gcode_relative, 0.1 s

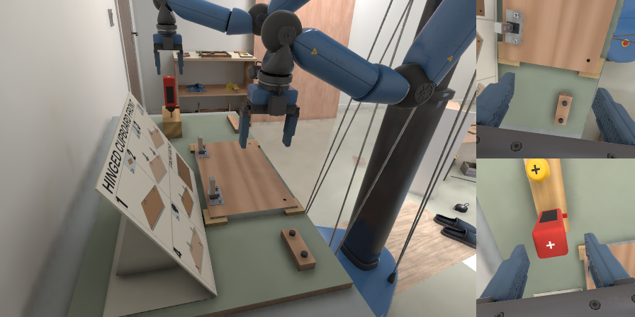R 633 -430 266, 0 1 -100, -99 13 0, 68. L 515 112 220, 3 -4 -100, -99 16 -3, 94. Base. Camera 790 597 483, -35 -80 -49, -93 37 4

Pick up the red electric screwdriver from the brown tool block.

T1 G91 G1 X2.6 Y-1.5 Z-13.2 A-0.4 B-0.3 C0.0 S64.6
